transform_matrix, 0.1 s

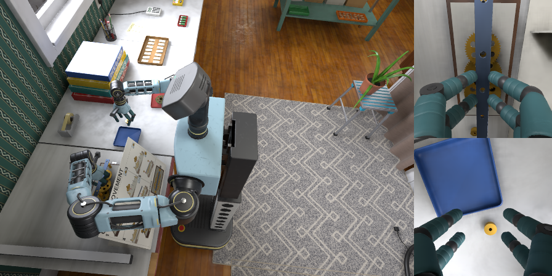R 517 -311 72, 3 13 -99, 97 -25 -1, 52, tips 18 -34 131, 19 34 131, -19 34 131, -19 -34 131. L 522 65 98, 0 0 -100, -100 -1 0, 12, tips 18 14 131, 19 -14 130, -19 -14 131, -19 14 130. Base. Camera 59 430 1166, -1 -53 -85, -99 -9 7
right matrix: 0.245 0.969 0.026 0.517 0.961 -0.246 0.127 -0.311 0.129 -0.006 -0.992 0.072; gripper: 0.052; thumb: 0.018 -0.034 0.131; index: 0.019 0.034 0.131; middle: -0.019 0.034 0.131; ring: -0.019 -0.034 0.131
left matrix: 0.011 -1.000 0.002 0.522 -1.000 -0.011 0.002 0.065 -0.002 -0.002 -1.000 0.098; gripper: 0.012; thumb: 0.018 0.014 0.131; index: 0.019 -0.014 0.130; middle: -0.019 -0.014 0.131; ring: -0.019 0.014 0.130
base: 0.000 0.000 0.000

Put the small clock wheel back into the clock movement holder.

right matrix: 0.242 0.970 0.008 0.517 0.970 -0.242 0.033 -0.351 0.034 0.000 -0.999 0.046; thumb: 0.018 -0.035 0.131
left matrix: 0.010 -1.000 0.003 0.523 -1.000 -0.010 0.002 0.066 -0.002 -0.003 -1.000 0.099; gripper: 0.000; thumb: 0.018 -0.001 0.125; index: 0.020 0.009 0.118; middle: -0.018 0.010 0.118; ring: -0.018 -0.011 0.117
